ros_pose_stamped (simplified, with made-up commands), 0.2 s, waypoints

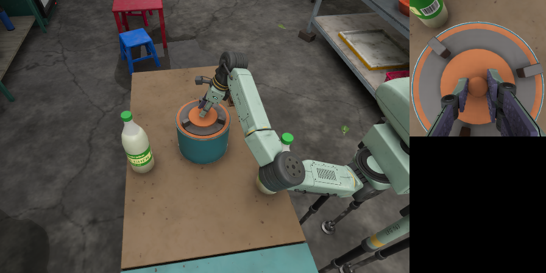R 721 -342 223, 36 -12 -92, -30 -95 0, 25. Base. Camera 811 337 919, -9 -62 -78, -99 13 1
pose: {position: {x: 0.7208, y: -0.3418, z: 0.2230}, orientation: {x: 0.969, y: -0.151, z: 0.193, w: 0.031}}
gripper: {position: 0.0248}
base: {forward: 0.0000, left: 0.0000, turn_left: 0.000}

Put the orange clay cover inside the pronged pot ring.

pose: {position: {x: 0.7210, y: -0.3419, z: 0.2218}, orientation: {x: 0.969, y: -0.151, z: 0.193, w: 0.031}}
gripper: {position: 0.0390}
base: {forward: 0.0000, left: -0.0002, turn_left: 0.000}
